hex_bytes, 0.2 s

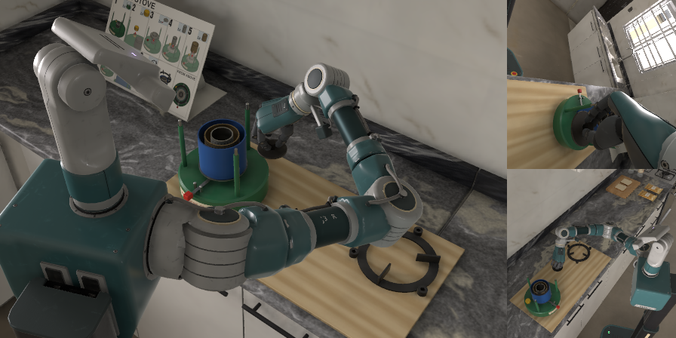R 38 898 1063, -3 95 31, -99 0 -11, 10, tips 15 32 124, 22 57 125, 4 57 126, -13 51 121, -27 53 109. Base. Camera 1150, 0 68 74, 100 0 0

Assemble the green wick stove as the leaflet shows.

6419717B68187F3843FFF8008008007FD80C807800800800800800800800800800800800800
